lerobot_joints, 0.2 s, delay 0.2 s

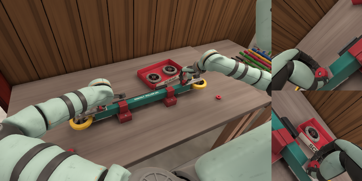R joints 44 56 -32 112 72 -92 69, 530 -223 105, 0 0 -100, 99 16 0, 16, tips 14 25 104, 18 52 105, 2 56 105. L joints 80 69 -81 114 69 -75 102, 533 223 104, 0 0 -100, -100 -8 0, 18, tips 17 -24 104, 16 -56 106, 3 -52 104. Torso joints 243. Base. Camera 40 282 636, 67 -31 -67, -41 -91 1
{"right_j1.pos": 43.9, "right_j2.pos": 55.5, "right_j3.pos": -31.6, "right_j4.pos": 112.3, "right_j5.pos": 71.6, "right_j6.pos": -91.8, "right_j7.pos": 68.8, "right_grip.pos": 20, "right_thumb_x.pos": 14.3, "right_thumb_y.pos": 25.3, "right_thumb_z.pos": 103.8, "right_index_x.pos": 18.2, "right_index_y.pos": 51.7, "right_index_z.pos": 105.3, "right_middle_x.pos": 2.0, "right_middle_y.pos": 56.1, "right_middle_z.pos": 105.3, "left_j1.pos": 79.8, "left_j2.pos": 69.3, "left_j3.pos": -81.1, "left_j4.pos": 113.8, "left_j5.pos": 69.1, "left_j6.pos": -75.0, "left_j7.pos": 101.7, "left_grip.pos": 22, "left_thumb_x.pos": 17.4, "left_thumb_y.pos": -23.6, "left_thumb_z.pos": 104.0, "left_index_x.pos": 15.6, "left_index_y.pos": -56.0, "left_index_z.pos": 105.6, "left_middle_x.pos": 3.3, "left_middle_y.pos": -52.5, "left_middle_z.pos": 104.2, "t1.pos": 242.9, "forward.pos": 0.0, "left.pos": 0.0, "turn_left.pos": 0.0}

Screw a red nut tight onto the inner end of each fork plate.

{"right_j1.pos": 43.4, "right_j2.pos": 56.1, "right_j3.pos": -31.1, "right_j4.pos": 112.6, "right_j5.pos": 71.6, "right_j6.pos": -91.7, "right_j7.pos": 69.0, "right_grip.pos": 0, "right_thumb_x.pos": 16.3, "right_thumb_y.pos": 49.4, "right_thumb_z.pos": 95.2, "right_index_x.pos": 16.7, "right_index_y.pos": 31.1, "right_index_z.pos": 96.8, "right_middle_x.pos": 4.0, "right_middle_y.pos": 43.3, "right_middle_z.pos": 101.1, "left_j1.pos": 77.9, "left_j2.pos": 72.9, "left_j3.pos": -79.7, "left_j4.pos": 112.5, "left_j5.pos": 70.6, "left_j6.pos": -58.4, "left_j7.pos": 74.0, "left_grip.pos": 3, "left_thumb_x.pos": 11.8, "left_thumb_y.pos": -48.8, "left_thumb_z.pos": 93.9, "left_index_x.pos": 16.7, "left_index_y.pos": -34.0, "left_index_z.pos": 96.6, "left_middle_x.pos": 3.2, "left_middle_y.pos": -48.3, "left_middle_z.pos": 102.4, "t1.pos": 242.9, "forward.pos": 0.0, "left.pos": 0.0, "turn_left.pos": 0.0}
